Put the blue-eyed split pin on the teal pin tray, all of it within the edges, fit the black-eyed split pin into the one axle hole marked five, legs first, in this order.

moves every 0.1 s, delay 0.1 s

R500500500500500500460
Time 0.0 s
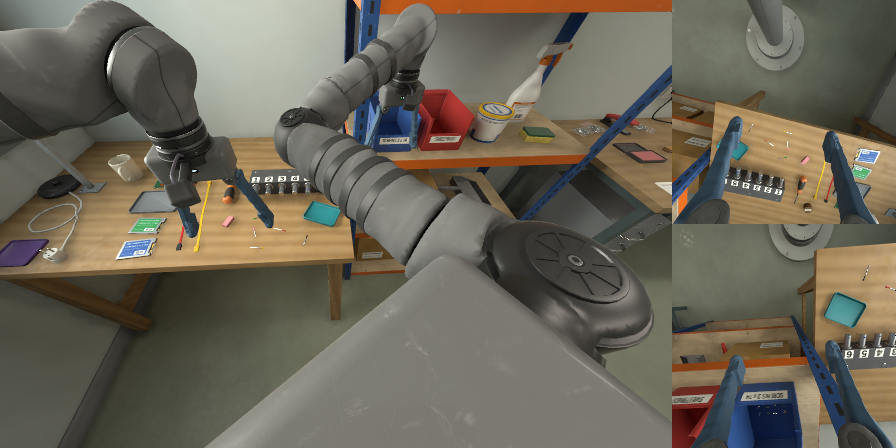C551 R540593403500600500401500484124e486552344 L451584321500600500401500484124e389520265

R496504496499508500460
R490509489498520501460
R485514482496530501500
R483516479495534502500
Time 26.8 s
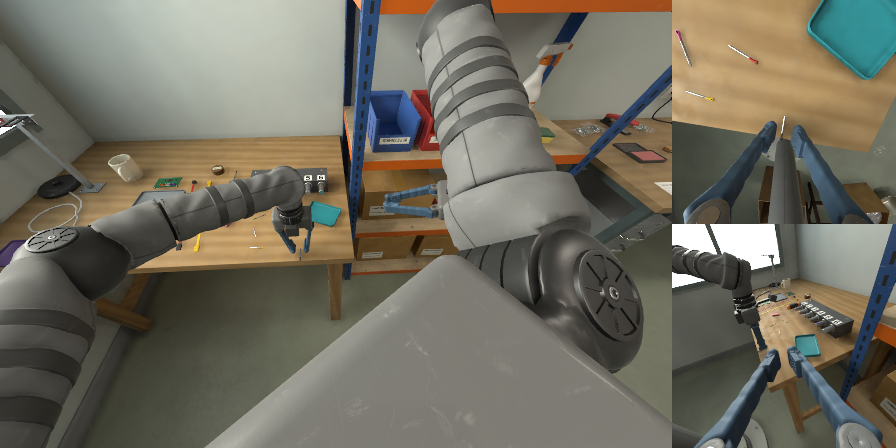C551 R533607360409534524526500597012e544519361 L472648350500600500600500507024e418563289

hold
hold
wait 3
R509501487497490495500
R518501472493480489500
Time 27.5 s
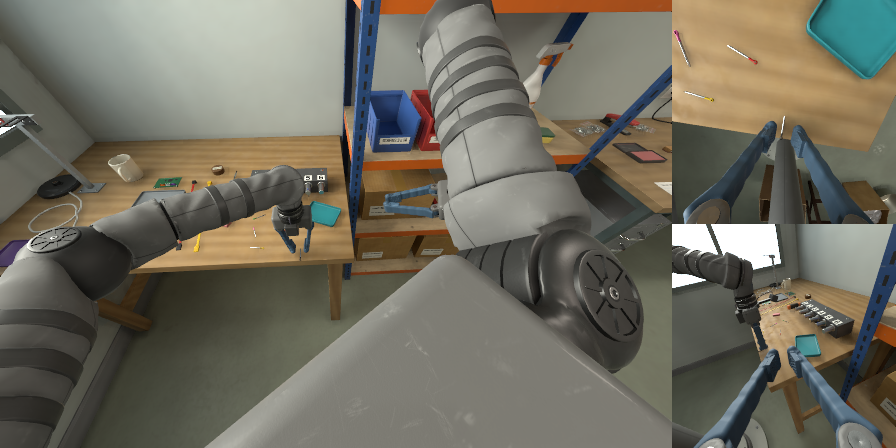C551 R533607360409534523525500597012e543519361 L472648350501600500600499507024e419563289

R529500458489472484500
R535498451486468482500e476497497
R543494445482464481500e474499497
R548488441479462480500e469504497
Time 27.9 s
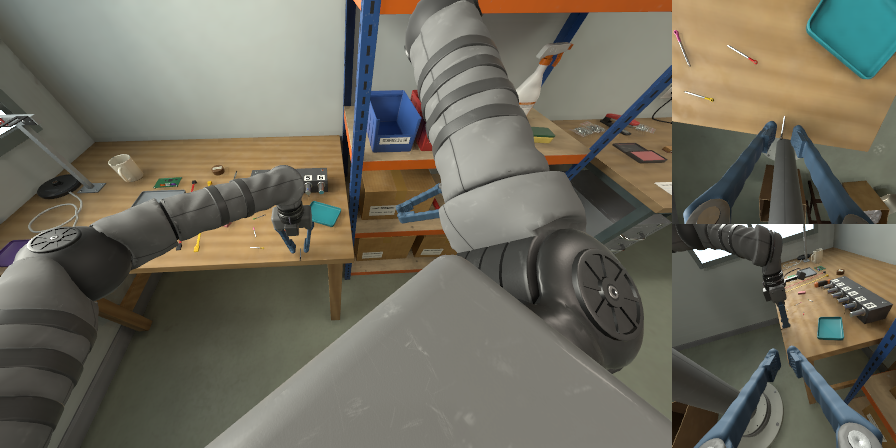C551 R544607345415552488493512599012e535518360 L472648350500600500600500507024e419563289

R553480440475462480500e466509498
R555472442471462481500e465515498
R556462446467464483500e466519499
R555453451463466484500e468525499
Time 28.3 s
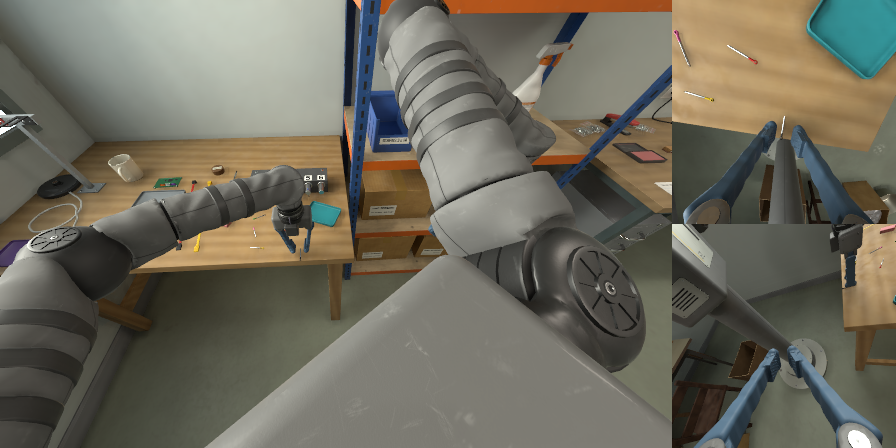C551 R562600324446557438458546578012e524522359 L472648350500600500600500507024e419563289

R551444458459470485500e471530500
R546437466456473486500e475537501
R538432474453479488500e481542503
R531429482452485489500e487547504
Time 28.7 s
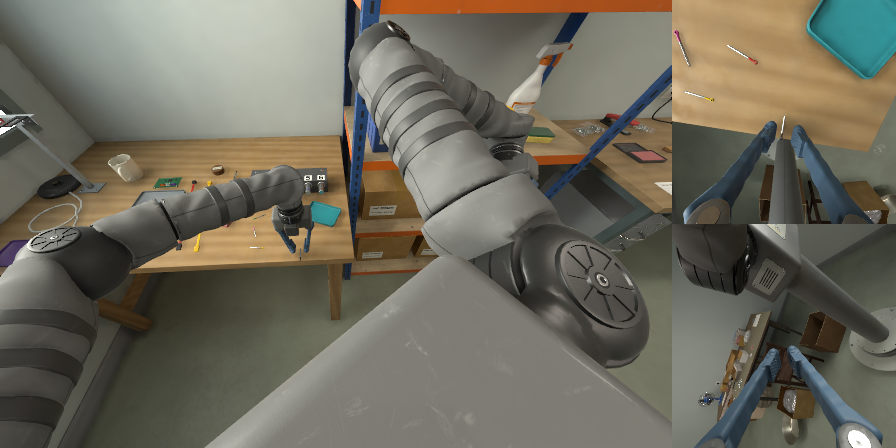C551 R580580309482524404450581530012e515533360 L472648350500600500600500507024e419563289

R521428490451492489500e495552505
R512428498450498488500e501558505
R501431506451505486500e509563504
R492435512453511485500e516567502
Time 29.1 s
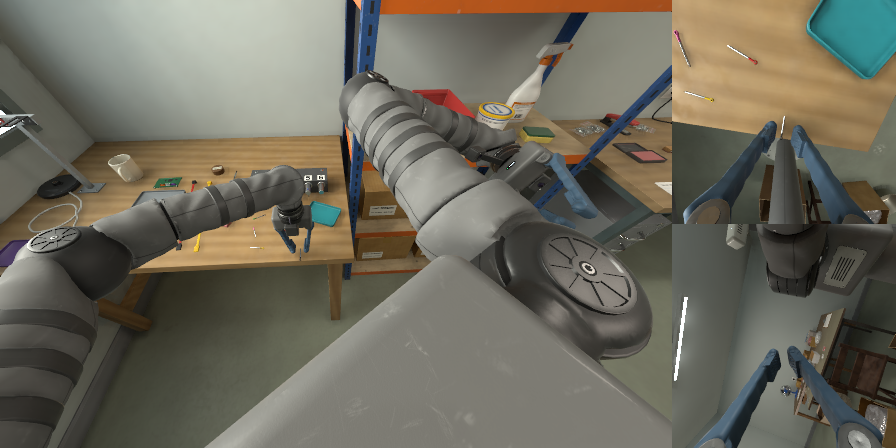C551 R587554306490468406462589474012e515552361 L472648350501600500600500507024e418563289

R483442518457517483500e524571499
R476448523460522481500e531574495
R468457528465526478500e539576490
R462465531471529475500e547575485
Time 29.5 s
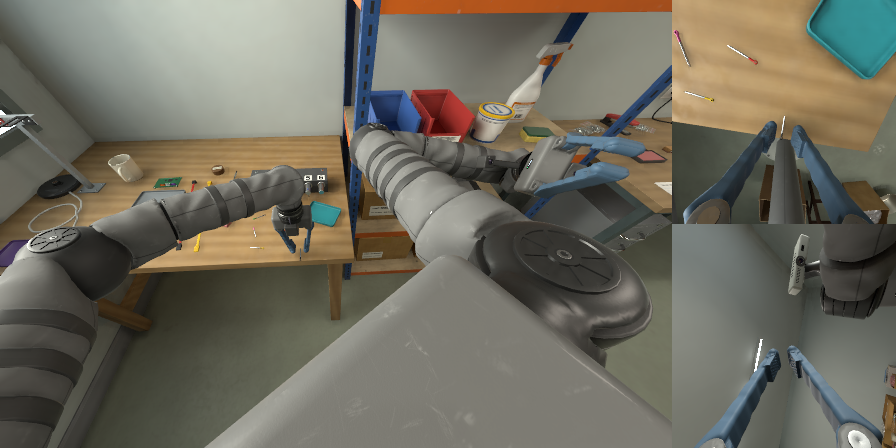C551 R581534312462432437470573439012e524577360 L472648350501600500600499507024e418563289

R456474535478531472500e554572479
R453483539484532469500e561566474
R450493543490532467500e566559469
R448501546496531465500e574553461
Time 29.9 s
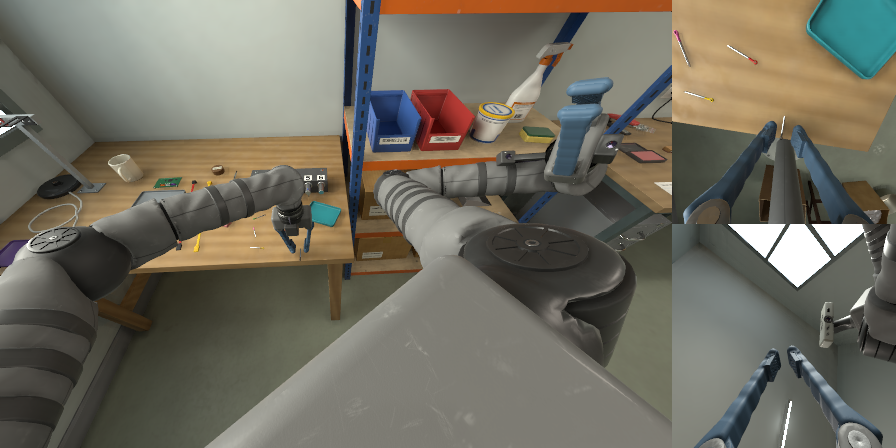C551 R565524325423441476470567433012e544601352 L472648350501600500600499507024e418563289

R446511549503528463500e576542459
R446520551509525462500e574527462
R446529552515521462500e567513468
R448537553520518462500e560503473
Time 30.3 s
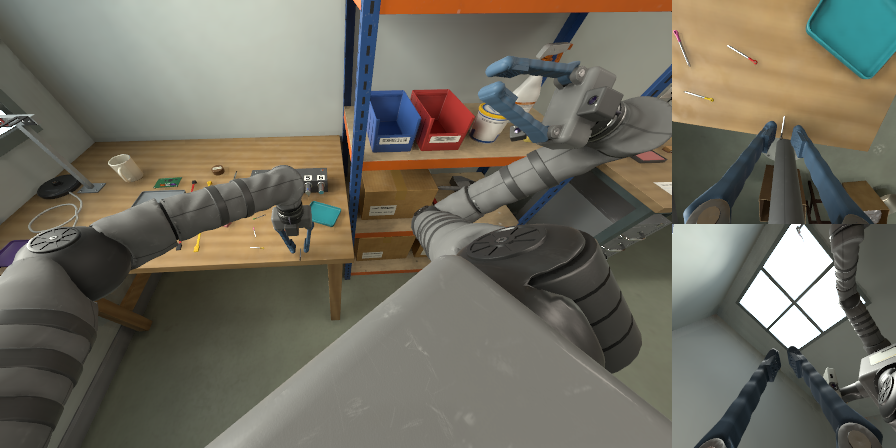C551 R546528342402482504483582445012e570612339 L472648350501600500600499507024e418563289

R451544553525513463500e553497476
R454549553529508464500e546493480
R457554551532503465500e539491483
R459558549534499467500e531491486
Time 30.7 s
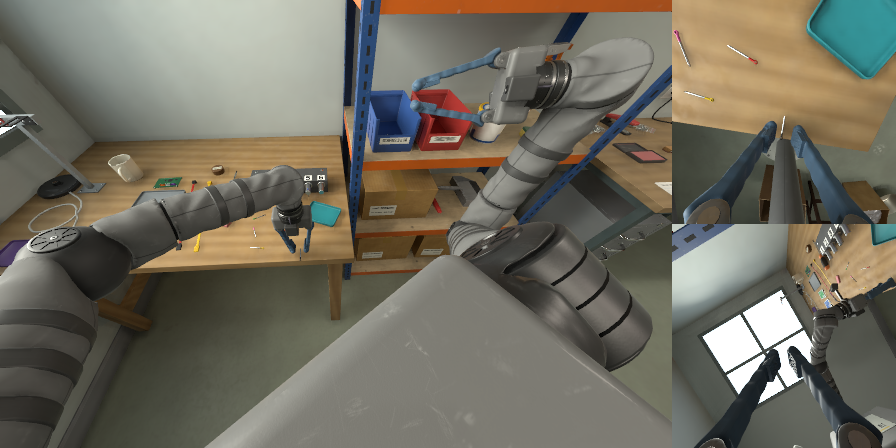C551 R529543361404523518517595474012e587610332 L472648350501600500600499507024e419563289

R462560547536494470500
R464562545538490473500
R466563541538487476500
R468564538538484478500
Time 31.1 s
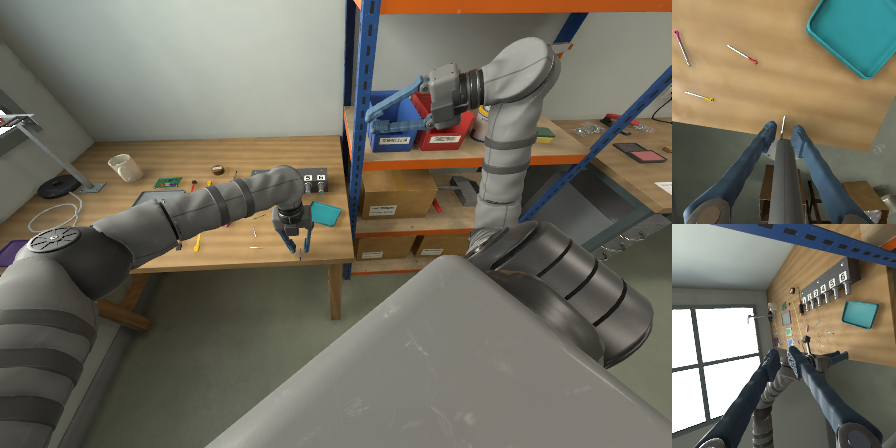C551 R515565378415546526551584518012e594608328 L472648350500600500600500507024e419563289

R470565534538482481500e501512486
R472565532537481484500
R473565527535480488500
R475564523533480491500
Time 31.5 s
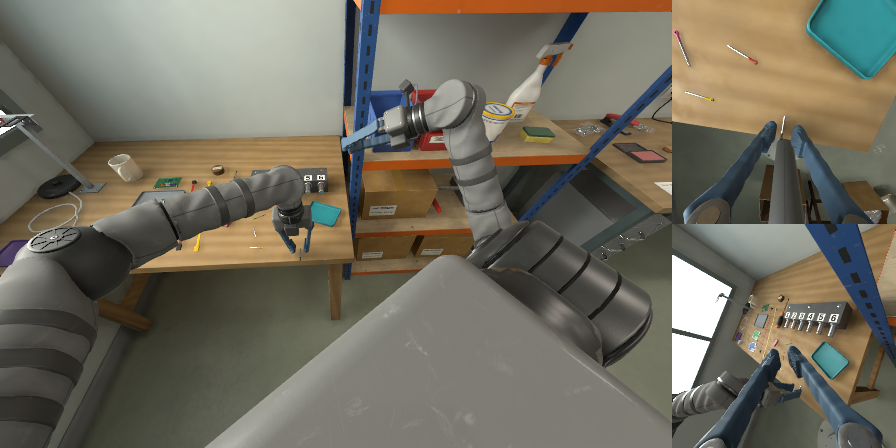C551 R504588390420552529557553562012e594612323 L472648350500600500600500507024e419563289

R479562518531481494500e489523478
R482559515529483496500
R485554511526485499500
R488548509522488502500
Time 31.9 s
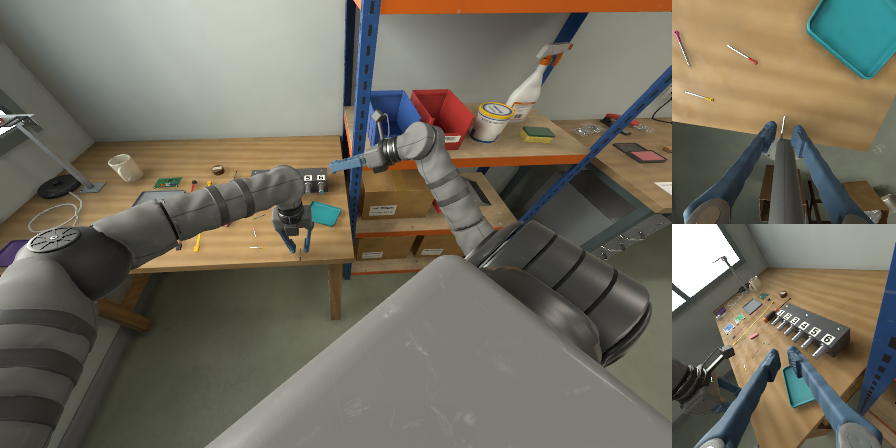C551 R496609397416547529542521588012e591620316 L472648350500600500600500507024e419563289

R492539508519490505500
R494531506516493506500
R497519504511496504500
hold
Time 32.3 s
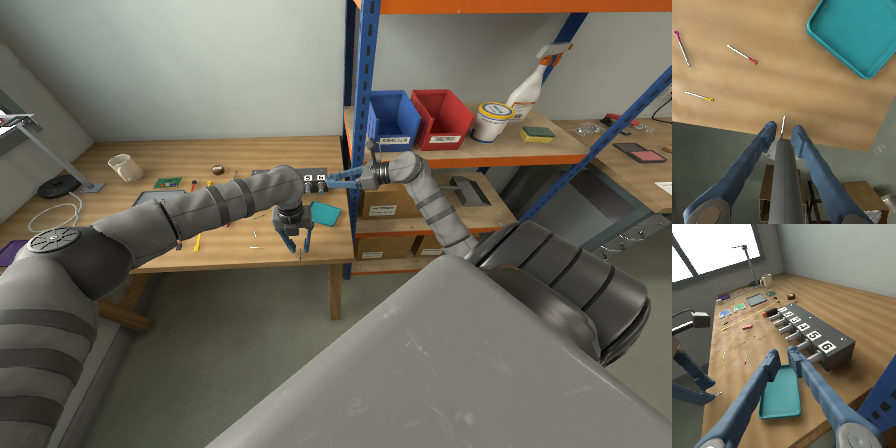C551 R494622399411537527531504595012e587624311 L472648350500600500600500507024e418563289

R500502501
R500500500500500500500
R500500500
hold
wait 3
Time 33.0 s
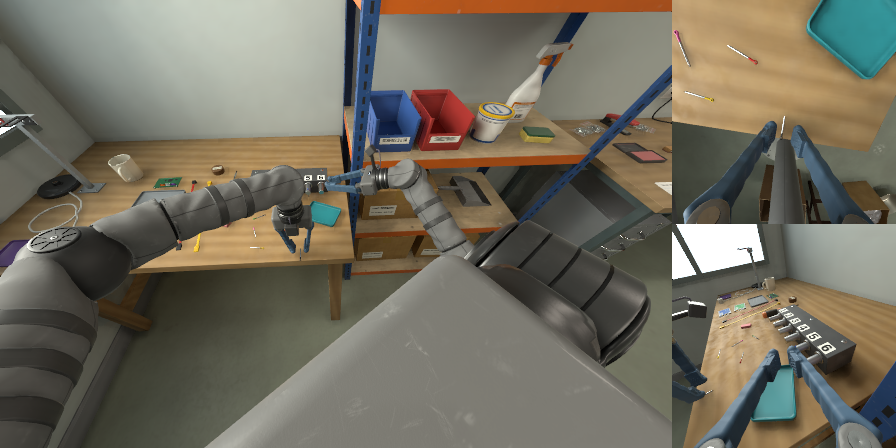C551 R493624400410534528529500596012e586626309 L472648350501600500600500507024e418563289

hold
L495502510500499500488
L490504520
L488506525500499500500
L489507522
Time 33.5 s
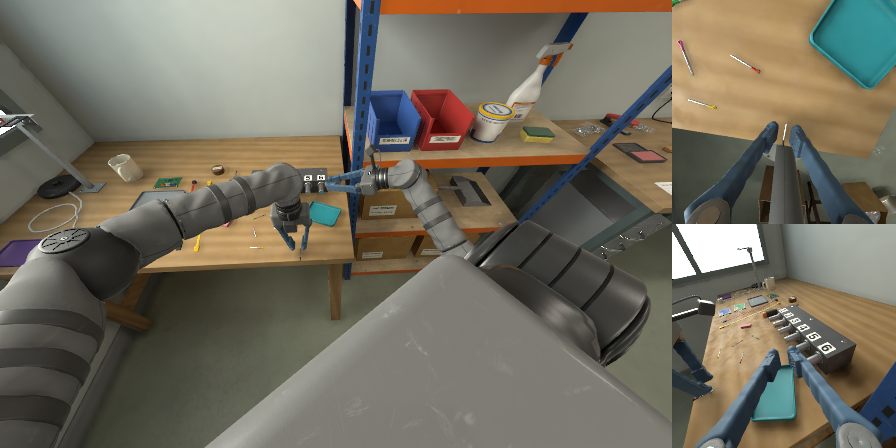C551 R493624400410534528529500596012e586626309 L469649355501600499600499508012e422565289

L493509514501499501500
L497511507
L499511502
L500510500
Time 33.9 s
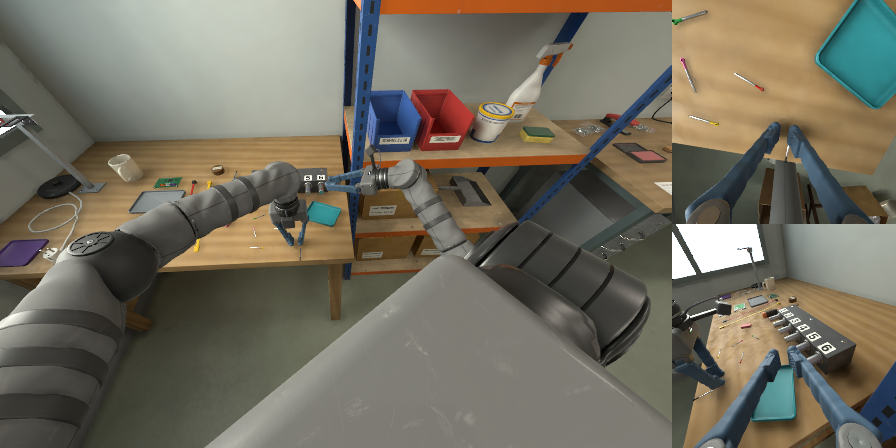C551 R493624400410534528529500596012e586626309 L467653359500600500600500509012e425568290

L500507498
L501504496
L500501495
L500501494
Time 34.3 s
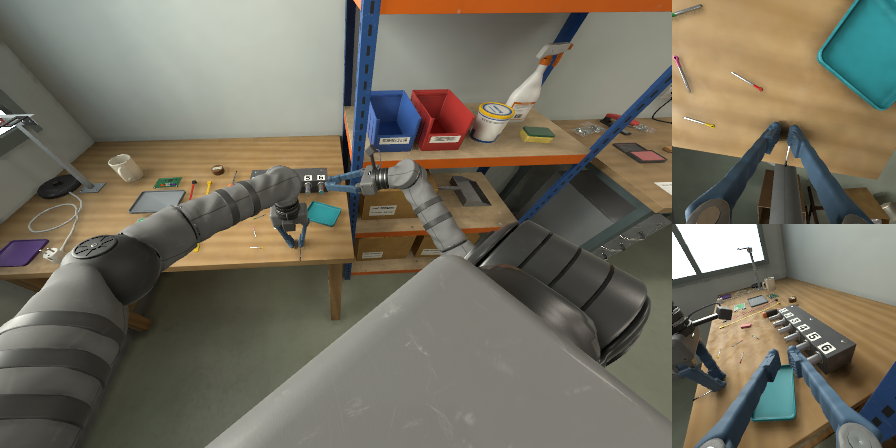C551 R493624400410534528529500596012e586626309 L468654358500600500600500509012e424569290

L500501494
L500501494
L500501493
L500501493
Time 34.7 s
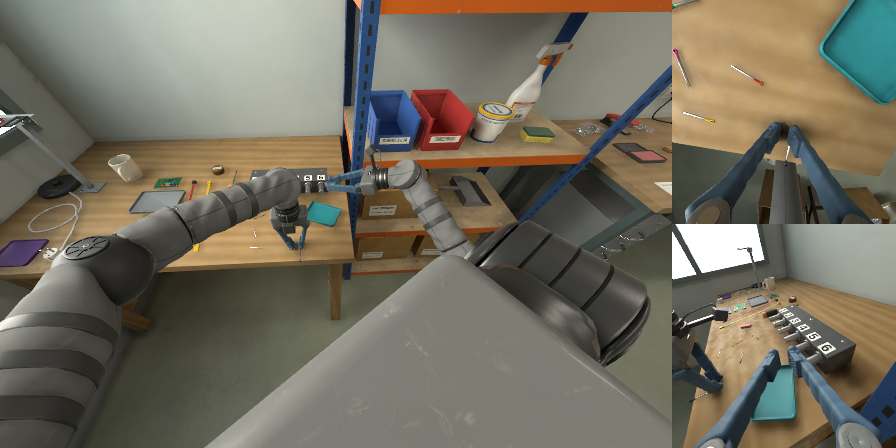C551 R493624400410534528529500596012e586626309 L468654356500600500600500509012e422568289

L501501493
L501501494
hold
L500501498
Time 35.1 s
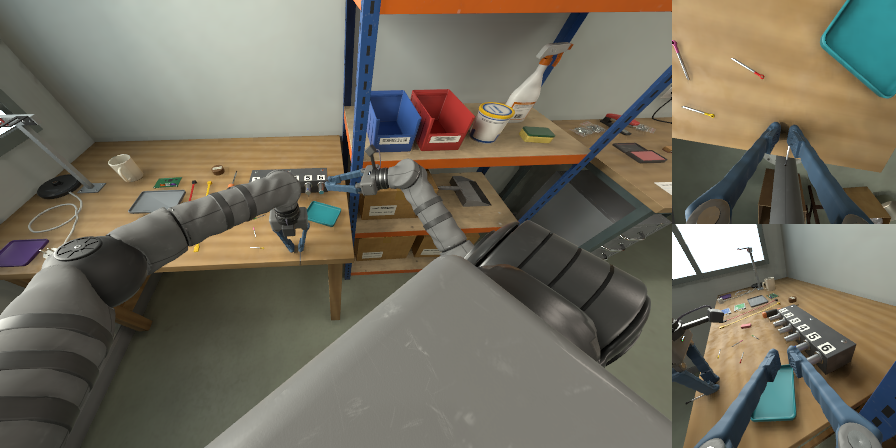C551 R493624400410534528529500596012e586626309 L468654354500600500600500509012e420568288

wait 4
L500500500
L500497501
L500492501
L500487500503500500500
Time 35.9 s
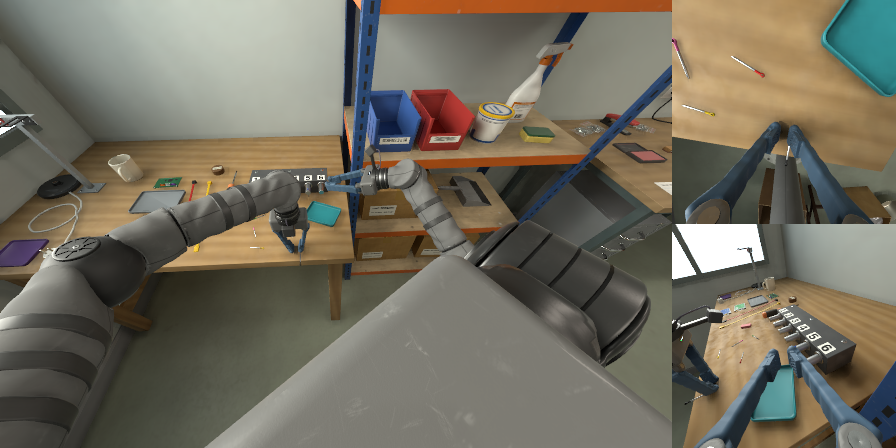C551 R493624400410534528529500596012e586626309 L468654354500600500600500509012e420568289

L500487498513500501500e475484494
L501491496524500502500
L502494493531500503500
L504495491534500503500
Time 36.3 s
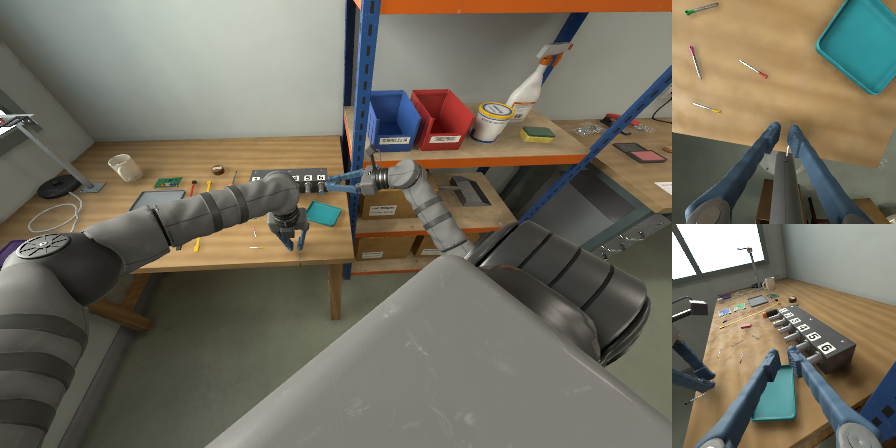C551 R493624400410534528529500596012e586626309 L468650353497598519600501509012e410562285

L505495490534501502500e472507484
L505495490534501502500e478520484
L505496489535501502500e484534483
L506497487535500502500
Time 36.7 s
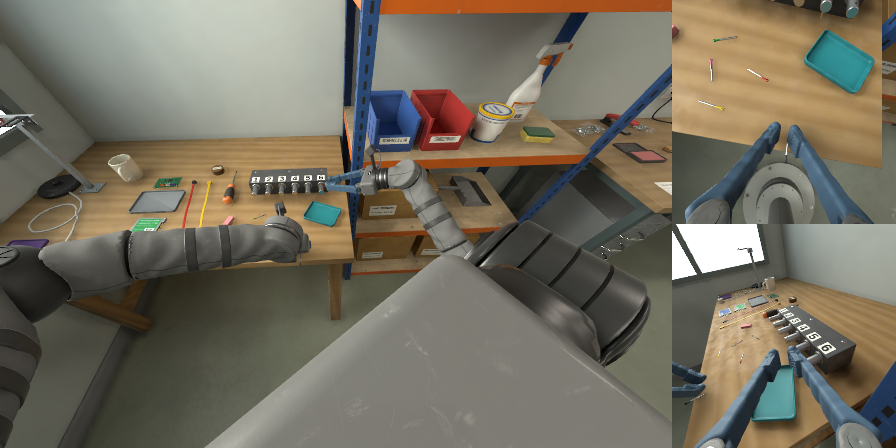C551 R493624400410534528529500596012e586626309 L469648350494582557600501509012e401567279

L507500483534500502500
L507502481532500503500
L506502483525500502500
L505501488518500502500
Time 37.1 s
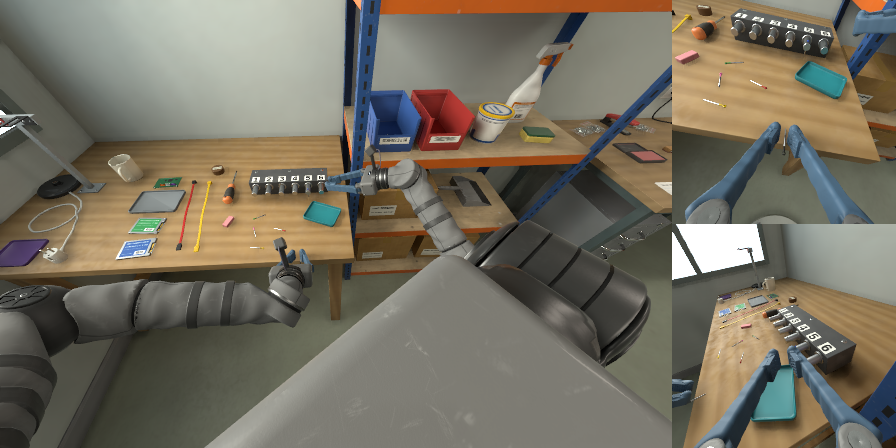C551 R493624400410534528529500596012e586626309 L471649345493557582600500509012e400581274

L502501494510499501500
hold
hold
hold
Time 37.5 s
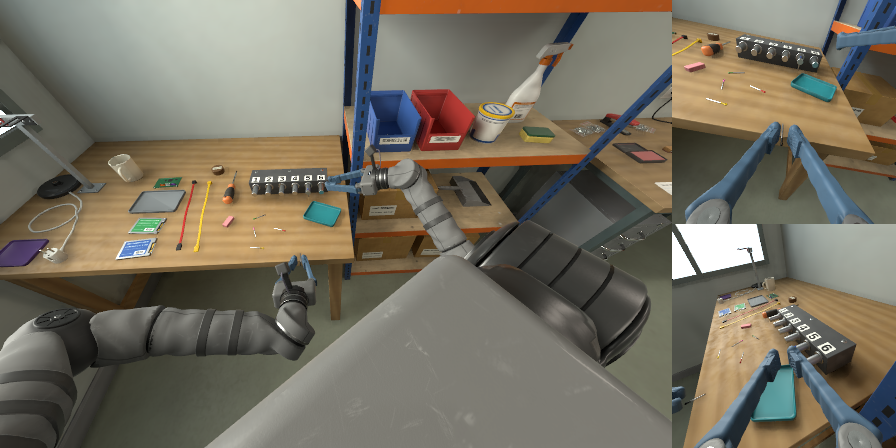C551 R493624400410534528529500596012e586626309 L472649341492543590600499509012e401590271

hold
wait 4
L500504502
L499508504
L499512505
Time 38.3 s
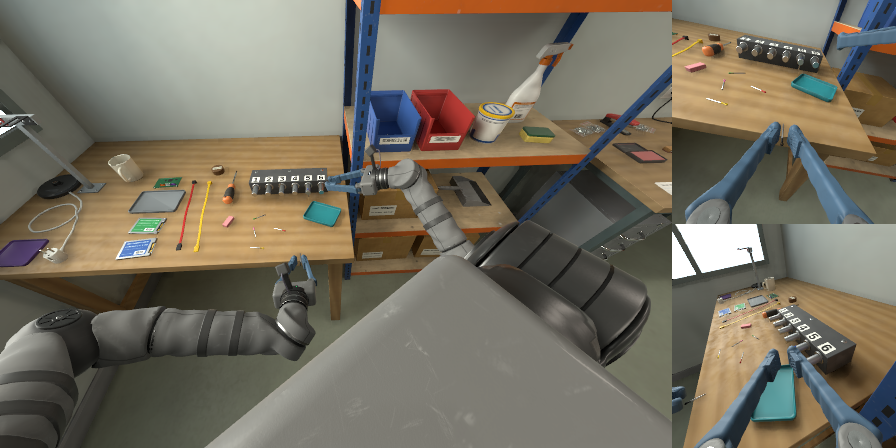C551 R493624400410534528529500596012e586626309 L472650342492543590600500509012e401590271

L500512504500499500500
L500508503
hold
hold
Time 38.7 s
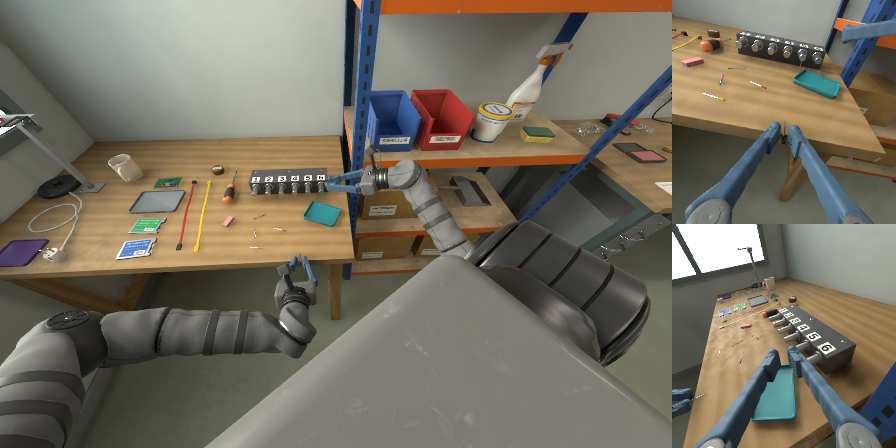C551 R493624400410534528529500596012e586626309 L472653343491543590599500510012e403592271

hold
L500500500500500500488
hold
hold
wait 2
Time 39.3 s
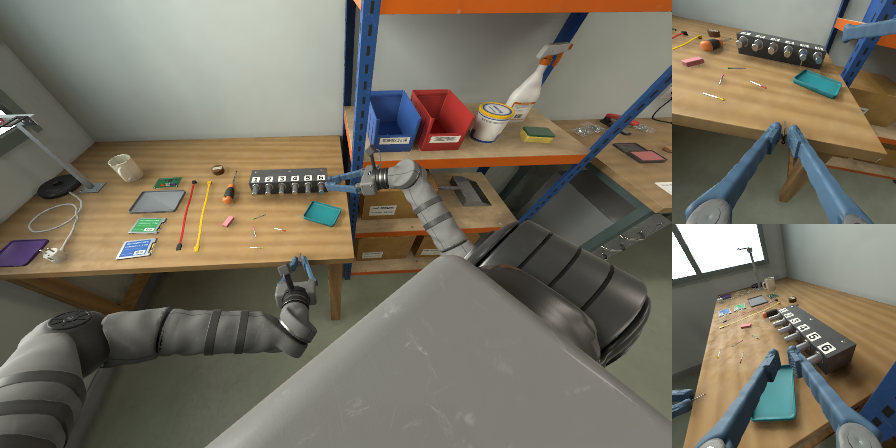C551 R493624400410534528529500596012e586626309 L472653343491543590599500510002e403592271

hold
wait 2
L500494500
L500487502e498491504
L499479515499500500500
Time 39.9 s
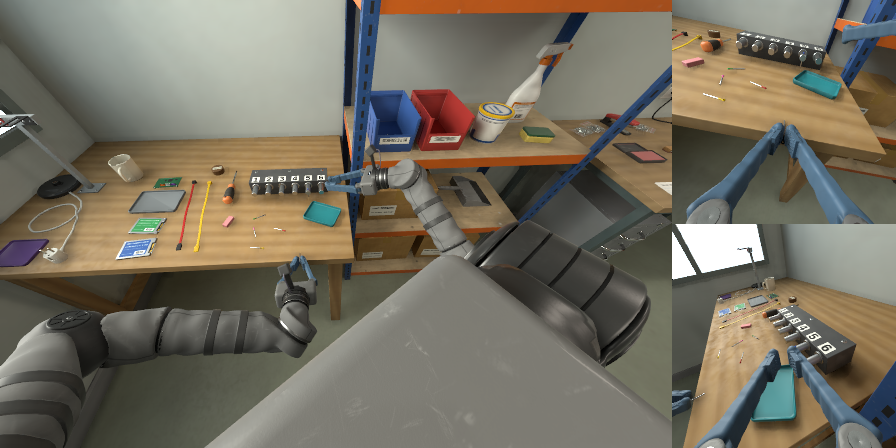C551 R493624400410534528529500596012e586626309 L472651343491543590599500510002e402591271

L498475529495501500500
L495481541484502500500
L493490547473504499500
L492496550466505498500
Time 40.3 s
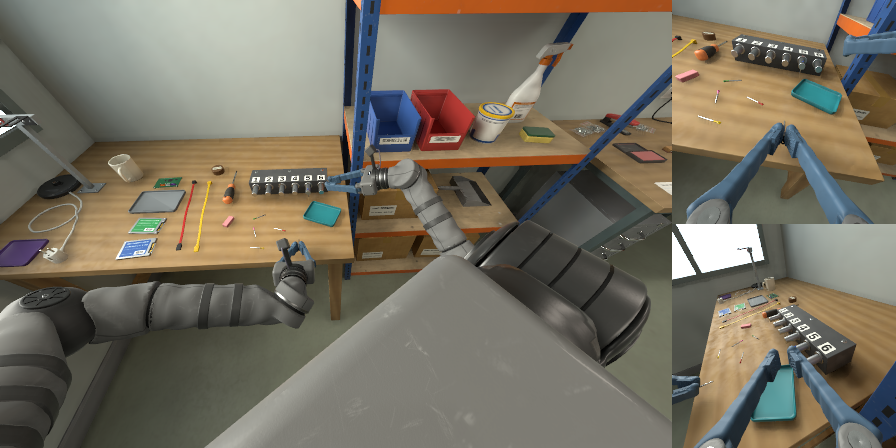C551 R493624400410534528529500596012e586626309 L470645356492556582600502508002e403575278

L494496550465505497500
L495494551473508496500
R499501501 L496494554485512496500
R493506505 L495495557502517495500
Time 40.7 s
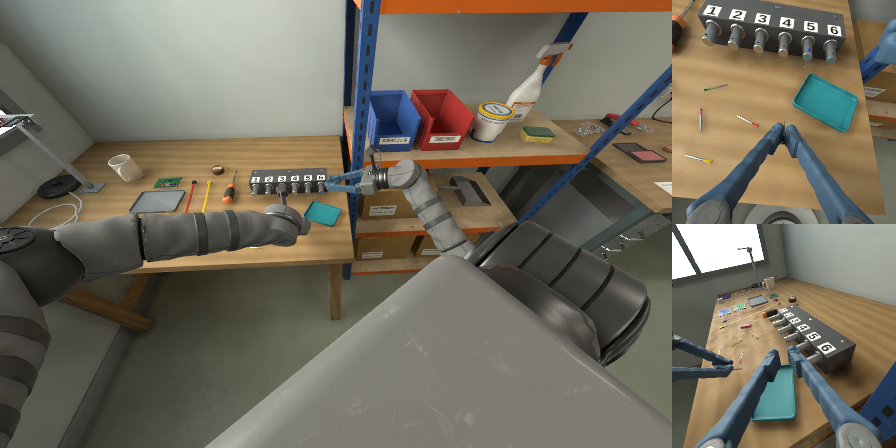C551 R493624400410534528529500596012e586626309 L468644375500581559600500499002e410557286

R487512510e485504508 L494497560517521495500
R482516514e481504511 L493500559526523495500
R481517515e480504512 L494505553527522496500
R482516515500500500500e481503511 L501512541519516498500
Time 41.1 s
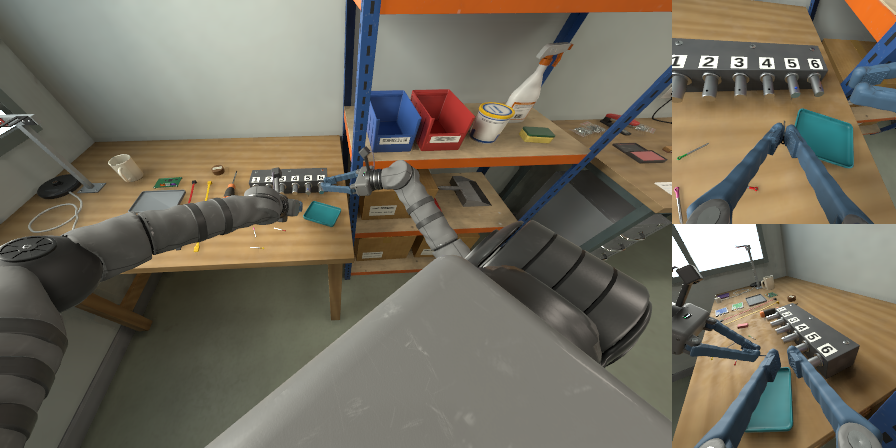C551 R488629404410534527529500596012e581627313 L466643396522565573596498473002e410566285

R483515514 L507518530510508499500
R486514512 L512520521
R488511509 L512519515
R492508506 L509515509
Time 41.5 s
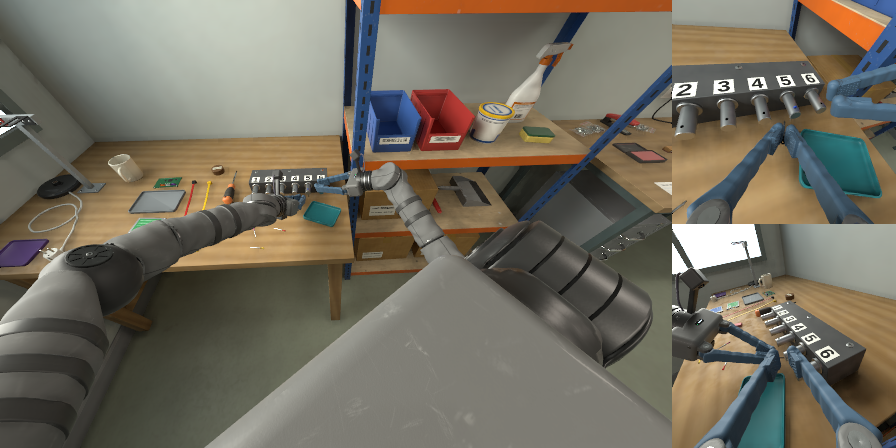C551 R482634408410534527529500596012e575628316 L469649406528558576594499466002e421572288

R495505504 L505510506
L502505503
hold
hold
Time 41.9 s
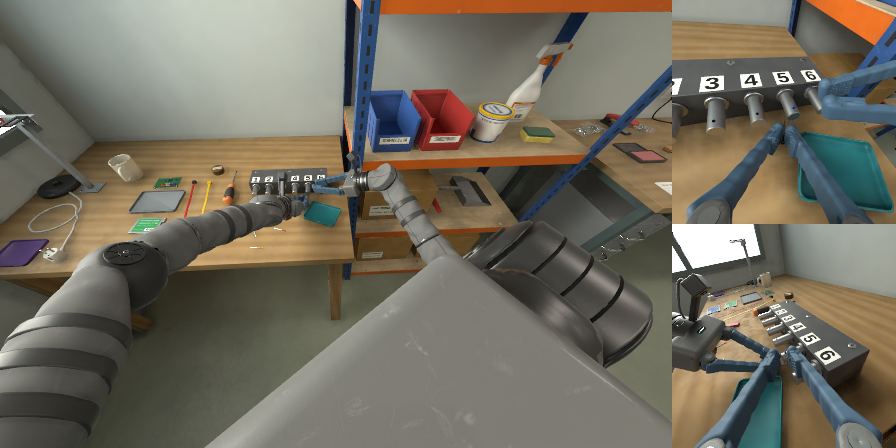C551 R481635409410534527529500596012e574628317 L470651407528558576594500466002e426572289

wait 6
L503501499
L506502498
hold
hold
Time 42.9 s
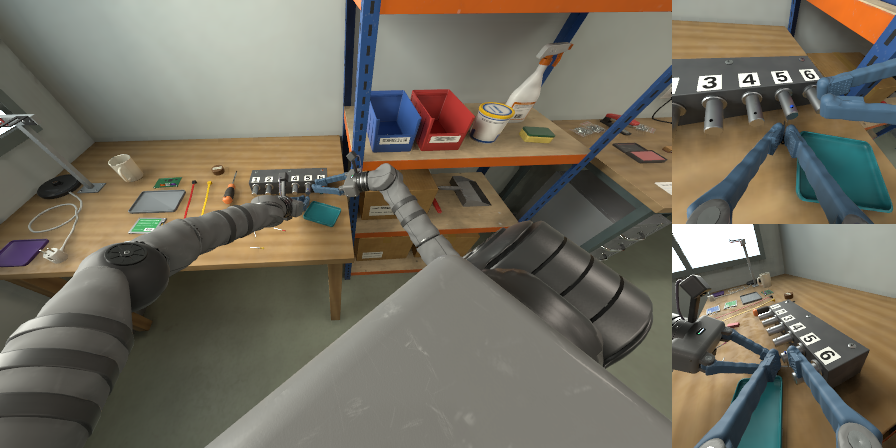C551 R481635409410534527529500596012e574628317 L472651407528558576594500466002e426573289

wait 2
L500499500
L500498500
L500497500
L500496500e496502498
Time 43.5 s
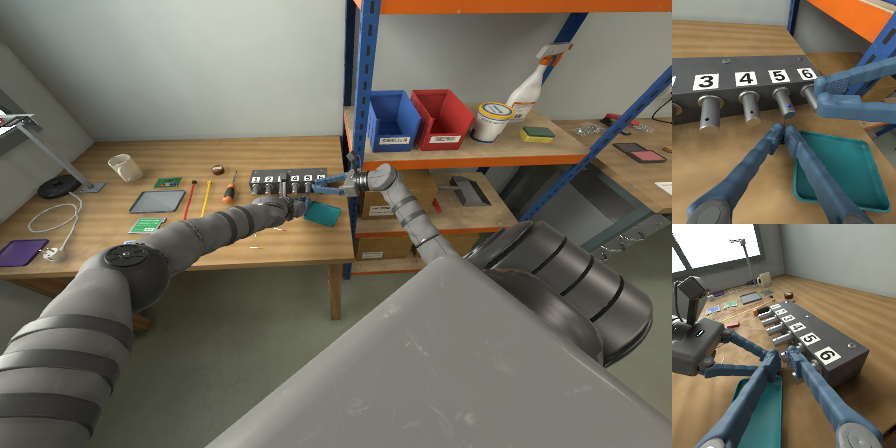C551 R481635409410534527529500596012e574628317 L472651407528558576594500466002e426573289

L500495500e495501498
L500495500e495499499
L500493500e496496500
L500492500e496495500
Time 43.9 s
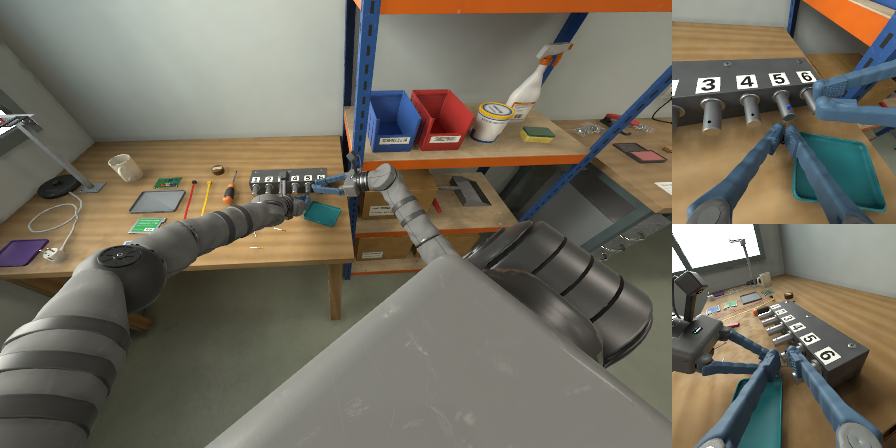C551 R481635409410534527529500596012e574628317 L472649407528558576594500466002e424573289

L500491500e496494500
L500492500e496494500
L500494500e497495500
Le498497500
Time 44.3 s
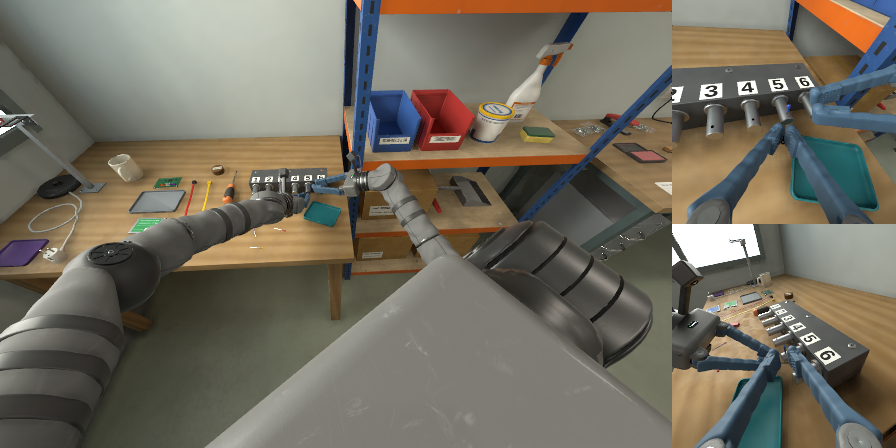C551 R481635409410534527529500596012e574628317 L472646407528558576594500466002e423571289

hold
hold
hold
hold
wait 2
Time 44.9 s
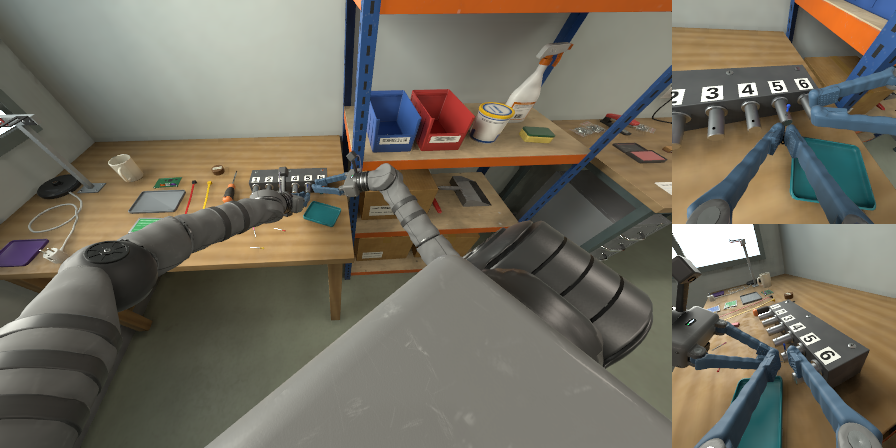C551 R481635409410534527529500596012e574628317 L472646407528558576594500466002e423571289

hold
R488504504
R477508508
R473508509
R479505507
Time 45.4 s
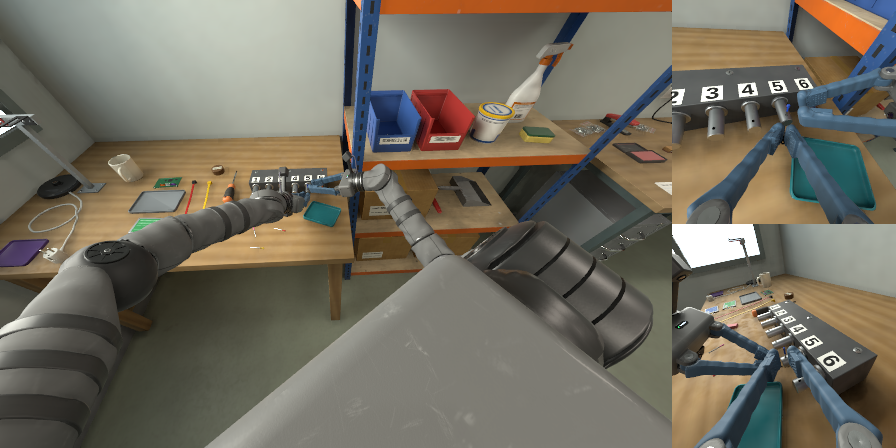C551 R475637412410534527529500596012e569628319 L472646407527558576594500466002e423571289

R488502504
hold
hold
hold
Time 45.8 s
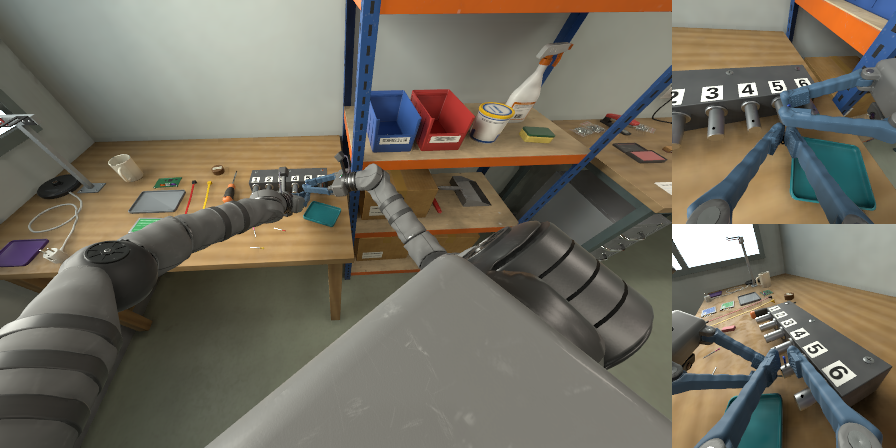C551 R472638413410534527529500596012e567628320 L472646407528558576594500466002e423571289

R500500500500500500488
hold
hold
hold
hold
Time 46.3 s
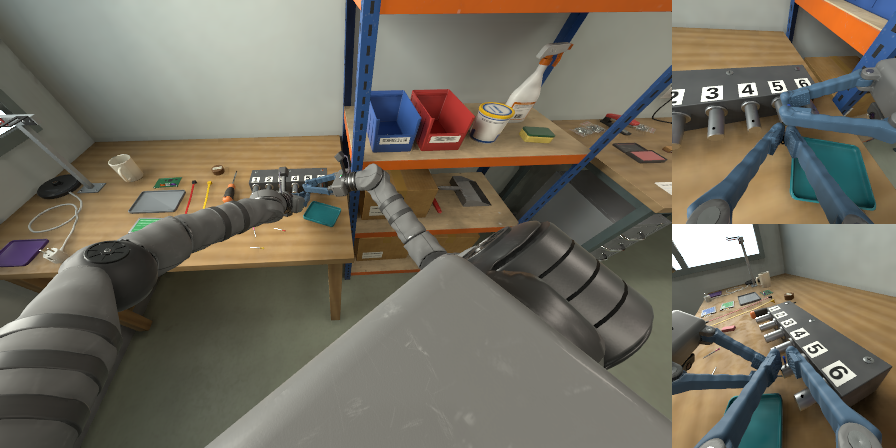C551 R472638413410534527529500596002e567628320 L472646407528558576594500466002e423571289

hold
hold
hold
R501498500
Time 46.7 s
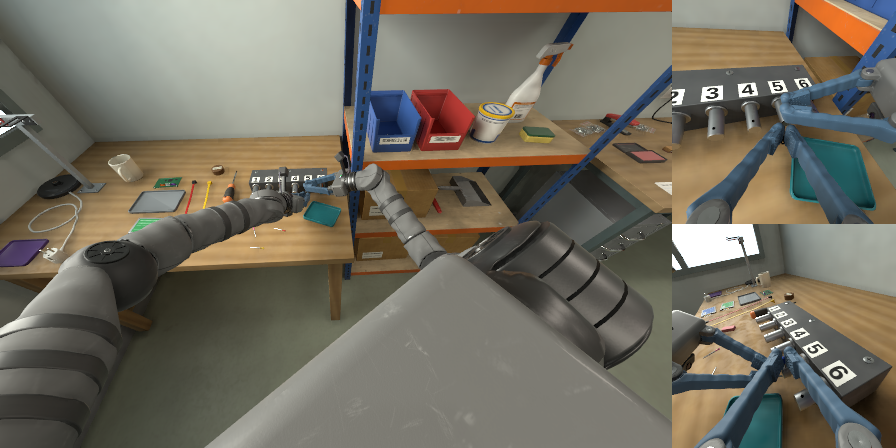C551 R472638413410534527529500596002e567628320 L472646407528558576594500466002e423571289

R501494500
R501488500
R500482500e501498503
R500478500
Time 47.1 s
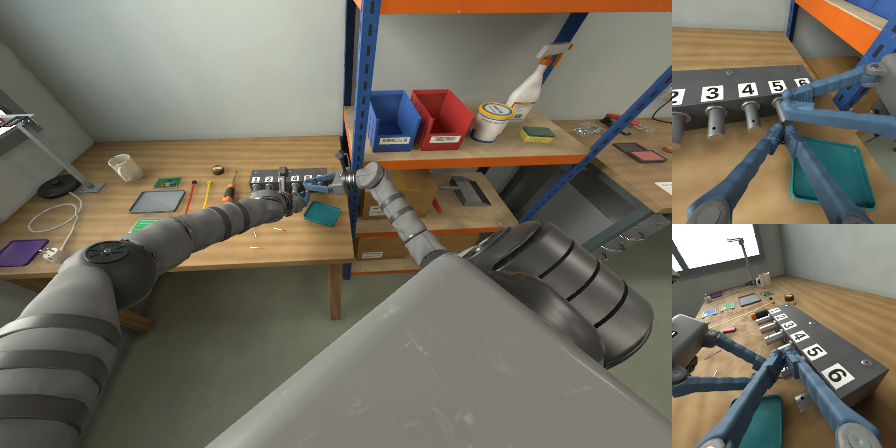C551 R472634412410534527529500596002e568627321 L472646407528558576594500466002e423571289

R499477500
R500478500
R500485500
hold
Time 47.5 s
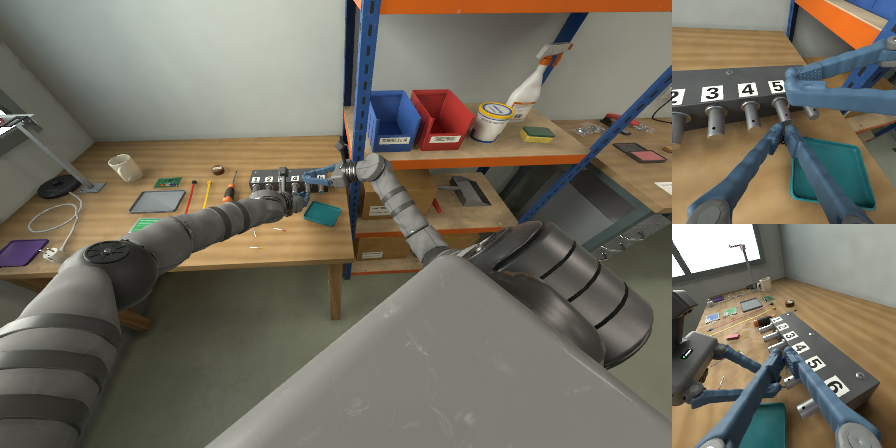C551 R472627413410534527529500596002e568626323 L472646407528558576594500466002e423571289

hold
hold
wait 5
R509503489498500491500 L494500492
R518506479496499482500 L488499483
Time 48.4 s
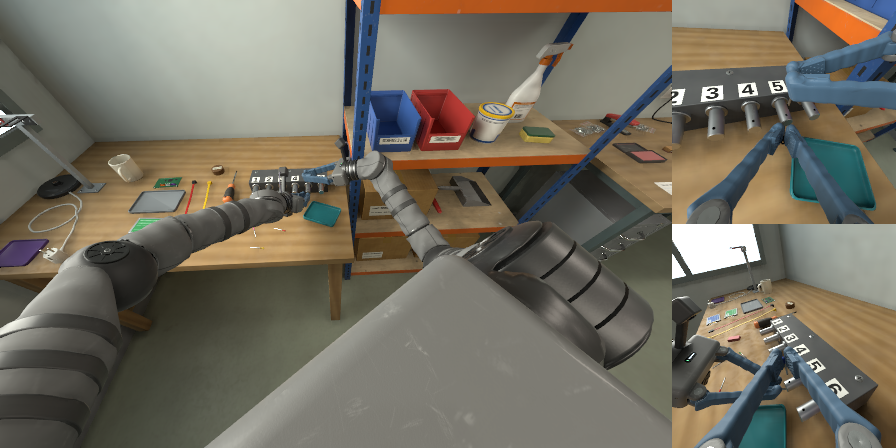C551 R472627412410535527529500596002e570625323 L472646407528558576594500466002e422571288

R523508474494498475500e535475516 L484497475
R521509475493497473500 L487495471500499500500
R517512478492497473500 L492497467499497500500
R514513481493498473500 L497498463499496500500
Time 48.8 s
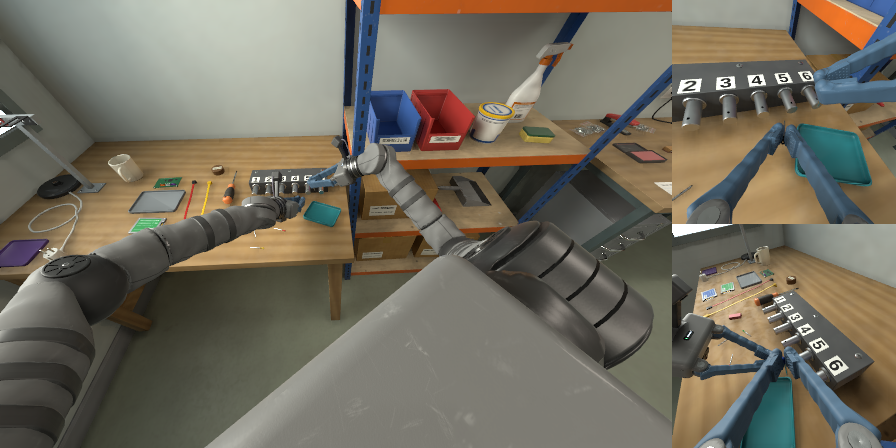C551 R479629404424560523527498596002e581615330 L467645398526559577594500467002e408575281

R510515484493498473500 L499501461498495500500
R507515487493498473500 L499503460498495500500
R505516489493498473500 L499506459498495501500
R503516491493498473500e479463537 L499508459498495501500
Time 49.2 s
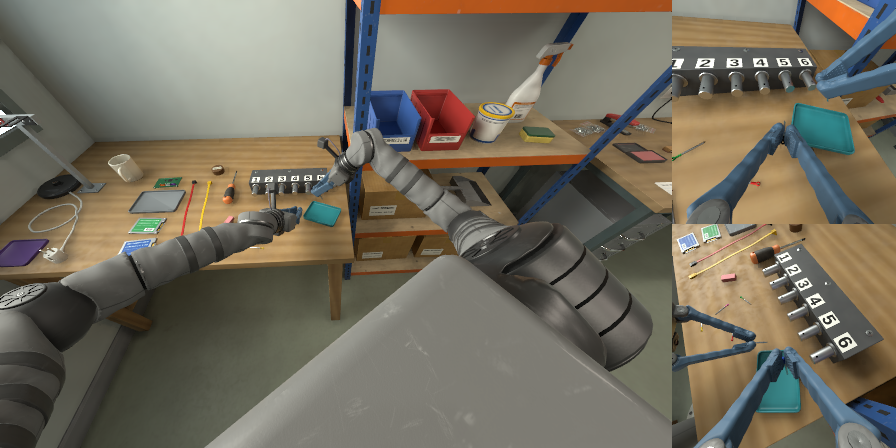C551 R482634398444581516525498597002e582606339 L467645385522560577596500472002e400579275

R502516491493498473500e474461537 L499510460498494501500
R502516492493498473500e469460536 L498510464498495500500
R501516492493498473500e463462532 L496511475499496500500
R501516493494498474500e458464528 L495511486499498500500
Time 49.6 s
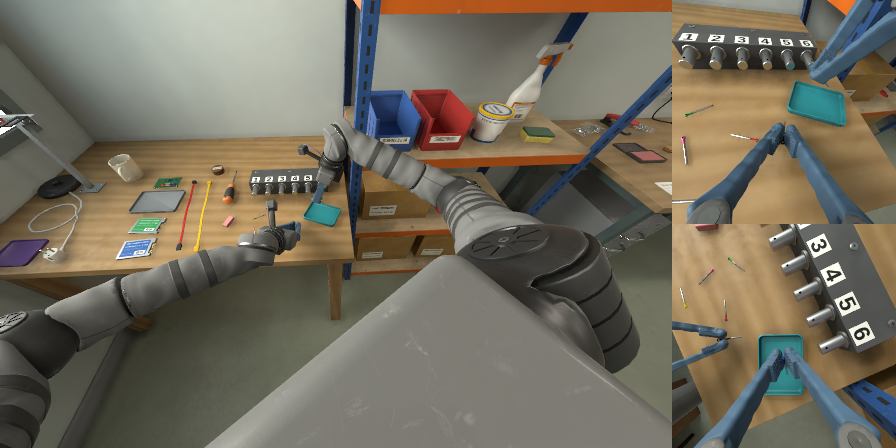C551 R483640395473596507521499598002e573593352 L466648371517562577598500479002e395586268

R500514493494499476500e458468523 L496508495495500501500
R501512494495499479500e461474517 L498505498491500502500
R501508495496499485500e469481511 L500502500488500503500
R501505497498499490500e479487507 L500501501486500503500
